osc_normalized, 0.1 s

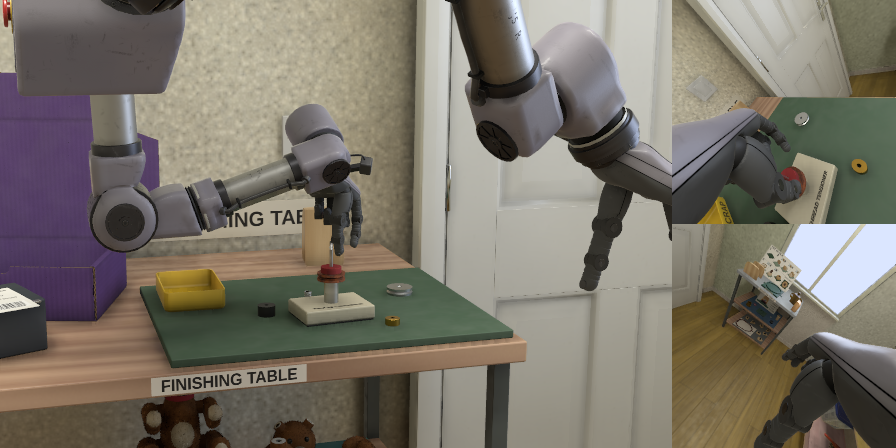R 487 -386 271, 0 0 -100, 100 0 0, 96, tips 15 -12 123, 26 105 124, 5 106 125, -16 106 122, -40 102 103. L 413 375 142, 2 2 -100, -55 -83 -2, 24, tips 15 -19 124, 23 -74 125, 5 -43 74, -11 -40 66, -27 -38 59. Base. Camera -78 -1260 524, 27 94 -20, 96 -28 0

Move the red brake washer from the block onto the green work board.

[0.000, 0.000, 0.000, 0.000, 0.000, 0.000, -1.00, 0.000, 0.000, 0.000, 0.000, 0.000, 0.000, 0.000, 0.000, 0.000, 0.000, 0.000, 0.000, 0.000, 0.000, 0.000, -0.034, 0.026, 0.035, -0.002, -0.005, 0.059, 0.49, 0.000, 0.000, 0.000, 0.000, 0.000, 0.000, 0.000, 0.000, 0.000, 0.000, 0.000, 0.000, 0.000, 0.000, 0.000, 0.000, 0.000, 0.000]
